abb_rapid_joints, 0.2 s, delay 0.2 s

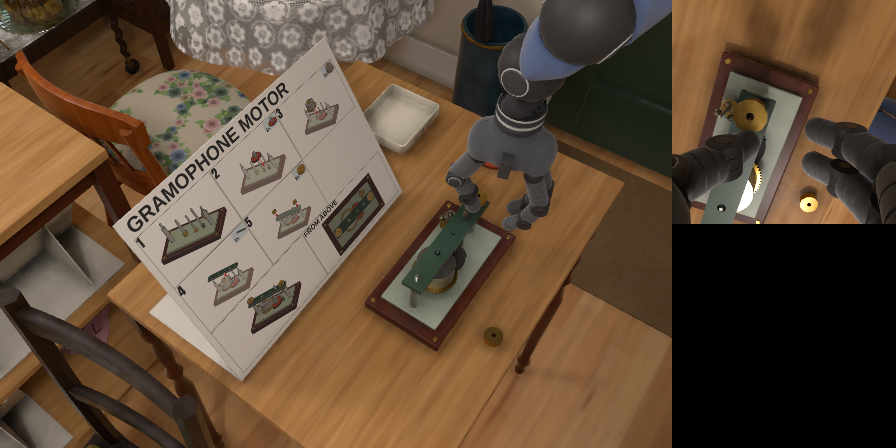R joints 132 32 -118 125 -67 26 -23, 605 -121 125, 1 -1 -100, -92 -39 0, 35, tips 0 -31 177, 15 26 178, -15 26 178. Torso joints 485. Base. Camera 361 431 882, 42 -40 -81, -73 -69 -4
MoveAbsJ [132.4,32.3,-118.0,125.4,-67.2,26.0,-23.2], vmax, fine, tool0;
g_MoveTo 34.9;
Set_thumb [0.0,-31.4,177.3];
Set_index [15.2,25.9,178.1];
Set_middle [-15.2,26.1,178.2];
Set_torso [484.5];
Set_base [0.0,0.0,0.0];

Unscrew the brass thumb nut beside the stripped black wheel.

MoveAbsJ [133.5,34.8,-119.7,126.9,-67.4,26.1,-24.6], vmax, fine, tool0;
g_MoveTo 26.0;
Set_thumb [0.0,-22.4,175.3];
Set_index [15.2,26.0,178.4];
Set_middle [-15.2,26.4,178.2];
Set_base [0.0,-0.2,0.0];
